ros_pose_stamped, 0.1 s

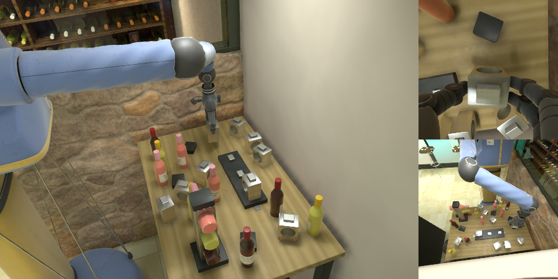R 804 133 132, 1 0 -100, 24 97 0, 62, tips 0 -43 176, 15 42 178, -15 42 178. Base. Camera 465 -1069 1010, 20 77 -61, 95 -31 -8
pose: {position: {x: 0.8035, y: 0.1331, z: 0.1325}, orientation: {x: 0.123, y: 0.992, z: 0.002, w: 0.007}}
gripper: {position: 0.0620}
thumb: {thumb_x: 0.0000, thumb_y: -0.0427, thumb_z: 0.1761}
index: {index_x: 0.0152, index_y: 0.0418, index_z: 0.1779}
middle: {middle_x: -0.0152, middle_y: 0.0419, middle_z: 0.1779}
base: {forward: 0.0000, left: 0.0000, turn_left: 0.000}

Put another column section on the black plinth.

pose: {position: {x: 0.8153, y: 0.0830, z: 0.1443}, orientation: {x: 0.110, y: 0.994, z: 0.002, w: 0.007}}
gripper: {position: 0.0476}
thumb: {thumb_x: 0.0000, thumb_y: -0.0211, thumb_z: 0.1712}
index: {index_x: 0.0152, index_y: 0.0249, index_z: 0.1749}
middle: {middle_x: -0.0152, middle_y: 0.0249, middle_z: 0.1749}
